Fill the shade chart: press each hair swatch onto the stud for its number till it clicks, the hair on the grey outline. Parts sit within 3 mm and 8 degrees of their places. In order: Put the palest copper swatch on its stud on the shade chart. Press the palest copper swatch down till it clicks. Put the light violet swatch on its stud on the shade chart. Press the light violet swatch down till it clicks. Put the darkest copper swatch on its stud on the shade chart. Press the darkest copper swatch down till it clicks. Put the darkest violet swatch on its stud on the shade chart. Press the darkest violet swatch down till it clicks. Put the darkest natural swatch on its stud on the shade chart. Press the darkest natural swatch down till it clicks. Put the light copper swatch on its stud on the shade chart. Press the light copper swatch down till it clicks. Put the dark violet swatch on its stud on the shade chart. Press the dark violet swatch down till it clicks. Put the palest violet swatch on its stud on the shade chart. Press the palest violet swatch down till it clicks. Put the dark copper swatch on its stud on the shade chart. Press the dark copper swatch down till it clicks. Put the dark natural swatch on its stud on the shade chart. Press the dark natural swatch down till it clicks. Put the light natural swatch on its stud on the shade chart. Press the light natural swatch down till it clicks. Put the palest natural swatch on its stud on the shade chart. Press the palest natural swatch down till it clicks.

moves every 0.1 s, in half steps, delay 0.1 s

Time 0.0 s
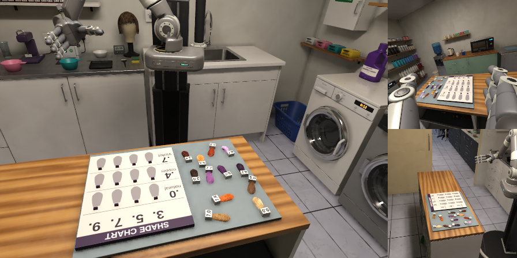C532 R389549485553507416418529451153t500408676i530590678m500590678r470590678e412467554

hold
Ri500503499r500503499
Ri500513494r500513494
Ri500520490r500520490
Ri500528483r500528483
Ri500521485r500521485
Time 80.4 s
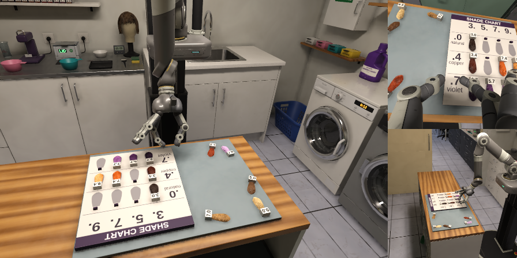C532 R488626432511583446405493470033t500471676i530622659m500527678r470624657e483469467

R600500529500494500500
R599502531501496498500
R599500533501496498500
R599500533501494498500
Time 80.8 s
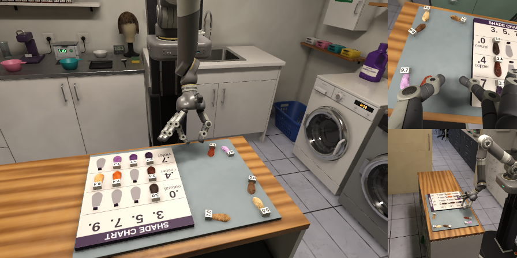C532 R508626439513583447406494467033t500471676i530622659m500527678r470624657e495469469

R599504533501494498500e575504527
R597516532501496498500
R592528528501496498500
R568536522501496498500
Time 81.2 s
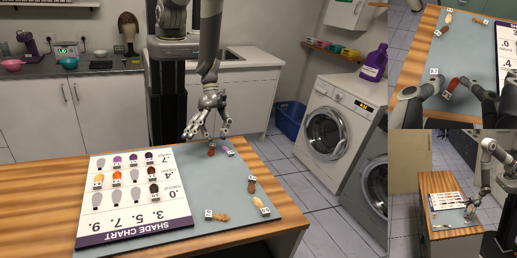C532 R530627446516584447407495463033t500471676i530622659m500527678r470624657e512471474

R544536514
R521526507500498500500
R506514502500498500500
R500506500
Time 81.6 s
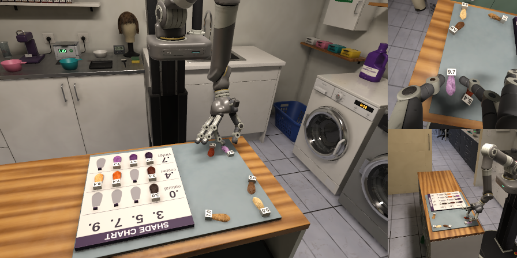C532 R541634450517584448408495462033t500471676i530622659m500527678r470624657e522479474

hold
hold
R506508483
R510518465499500497500
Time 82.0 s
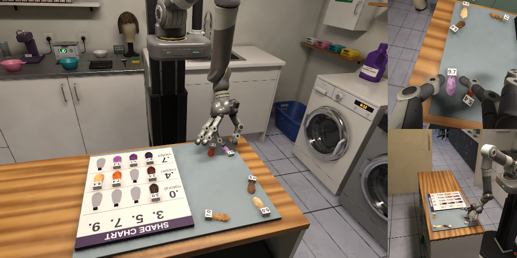C532 R541635449518584448408495461033t500471676i530622659m500527678r470624657e522480473

R509528469
R503532484
R502526494
R501516498
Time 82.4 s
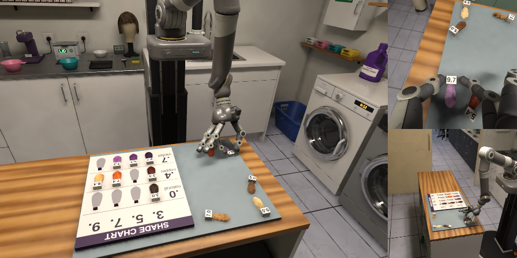C532 R543641444519583448408496461033t500471676i530622659m500527678r470624657e522485470

R499508502
hold
hold
R500500500t500505500i500503497m500494500
hold
